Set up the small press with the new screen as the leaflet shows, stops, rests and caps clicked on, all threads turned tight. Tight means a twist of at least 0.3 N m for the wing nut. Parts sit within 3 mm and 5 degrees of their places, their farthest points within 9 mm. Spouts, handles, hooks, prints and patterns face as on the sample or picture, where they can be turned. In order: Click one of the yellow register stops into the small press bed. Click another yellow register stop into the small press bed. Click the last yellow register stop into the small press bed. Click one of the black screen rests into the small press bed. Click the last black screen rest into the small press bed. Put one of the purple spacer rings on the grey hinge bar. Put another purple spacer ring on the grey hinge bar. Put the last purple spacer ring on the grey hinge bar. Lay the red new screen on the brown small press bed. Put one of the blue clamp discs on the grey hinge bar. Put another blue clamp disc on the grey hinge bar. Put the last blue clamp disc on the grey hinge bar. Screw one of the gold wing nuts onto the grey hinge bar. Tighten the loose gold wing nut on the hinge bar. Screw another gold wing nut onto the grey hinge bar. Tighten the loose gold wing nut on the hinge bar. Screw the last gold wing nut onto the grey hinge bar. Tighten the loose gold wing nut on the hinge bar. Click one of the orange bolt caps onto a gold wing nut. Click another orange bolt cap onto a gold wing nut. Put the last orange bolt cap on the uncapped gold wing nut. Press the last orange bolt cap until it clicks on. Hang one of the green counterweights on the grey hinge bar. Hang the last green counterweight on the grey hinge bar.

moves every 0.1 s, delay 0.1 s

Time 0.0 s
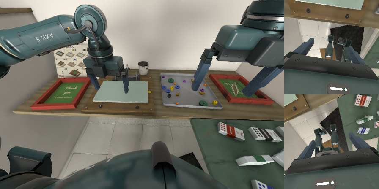C544 R546543291500600499599500483110e611499255 L469564320500600501599500483110e397527303 E509543

hold
R500498500 L500498500
R500491500e500491500 L500491500e500491500
R500483500e500482500 L500483500e500482500
R500477500e500477500 L500477500e500477500
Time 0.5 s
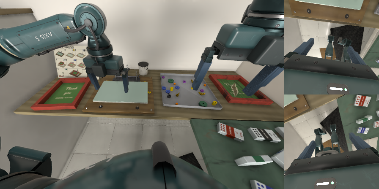C544 R546542291500600499599500483110e611499255 L469563320500600501599500483110e397527303 E509543

R500474500e499477500 L500474500e501477500
R500474500e499478500 L500474500e501477500
R500478500e500479500 L500478500e500479500
R500480500e500479500 L500480500e500480500
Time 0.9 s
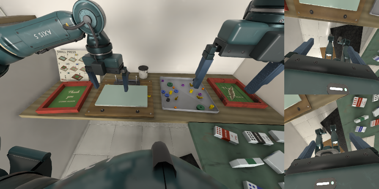C544 R546541291500600499599500483110e611498255 L469562320500600501599500483110e397527303 E509543

R500480500e500480500 L500480500e500480500
R500481500e500481500 L500481500e500480500
R500486500e501482501 L500486500e499483500
Re501489501 Le499490500
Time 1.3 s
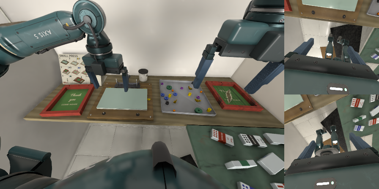C544 R546541291500600499599500483110e611499255 L469563320500600501599500483110e397527303 E509543

hold
hold
hold
hold
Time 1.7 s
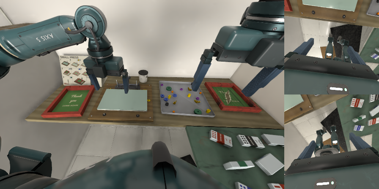C544 R546543291500600499599500483110e611499255 L469564320500600501599500483110e397527303 E509543

E498500
E482504
E453511
E419520
